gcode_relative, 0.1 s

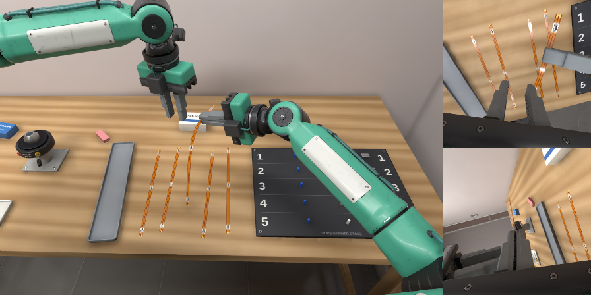R 633 -164 161, 31 91 -29, -9 -27 -96, 1. L 601 -105 195, -1 -8 -100, -31 -95 8, 24. Camera 86 -294 610, 70 12 -70, 15 -99 -2

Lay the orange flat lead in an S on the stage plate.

T1 G91 G1 X-0.1 Y-15.1 Z0.4 A-3.3 B1.2 C-1.9 S0.5
T2 G91 G1 X0.5 Y8.6 Z4.9 A-2.6 B0.2 C-1.3 S24.3
